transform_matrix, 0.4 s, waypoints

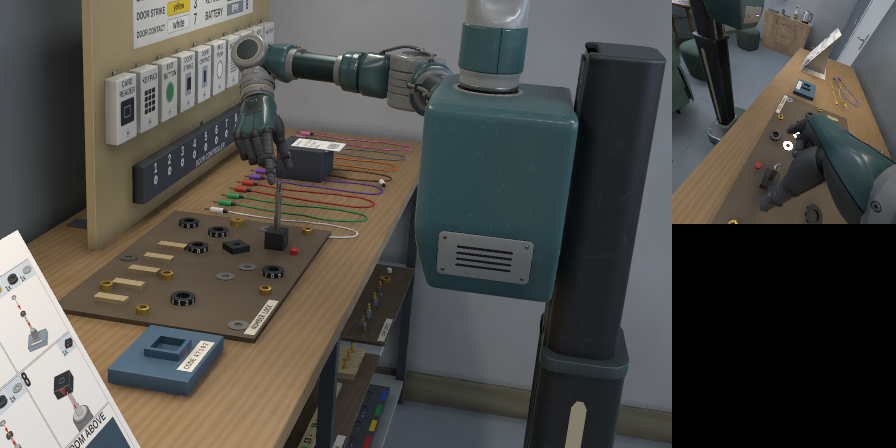R 414 -459 154, -37 2 -93, 1 100 2, 72, tips 15 -12 123, 15 106 124, 6 43 75, -10 40 66, -21 39 60. Base. Camera 16 1088 605, 17 -93 -32, -98 -20 6
matrix: -0.931 0.006 -0.365 0.414 -0.002 1.000 0.024 -0.459 0.365 0.023 -0.931 0.154; gripper: 0.072; thumb: 0.015 -0.012 0.123; index: 0.015 0.106 0.124; middle: 0.006 0.043 0.075; ring: -0.010 0.040 0.066; little: -0.021 0.039 0.060
base: 0.000 0.000 0.000

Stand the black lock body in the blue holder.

matrix: -0.930 -0.046 -0.365 0.414 -0.048 0.999 -0.002 -0.462 0.365 0.015 -0.931 0.119; gripper: 0.050; thumb: 0.015 0.003 0.124; index: 0.015 0.089 0.123; little: -0.021 0.038 0.060
